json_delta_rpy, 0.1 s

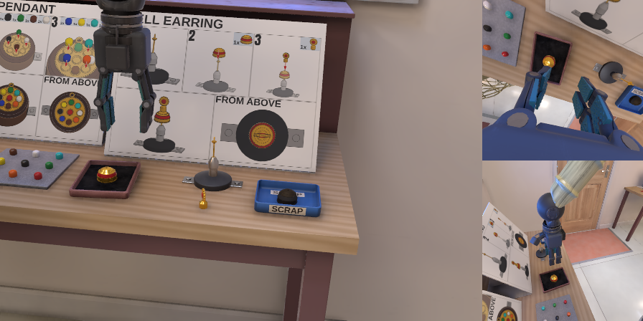R 551 20 129, 1 0 -100, 94 -33 1, 52. Camera 454 -835 425, 31 86 -40, 95 -32 5

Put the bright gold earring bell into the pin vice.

{"arm": {"position": {"x": -10.0, "y": 5.3, "z": -11.1}, "rotation": {"roll": -0.6, "pitch": -0.1, "yaw": 0.4}}}
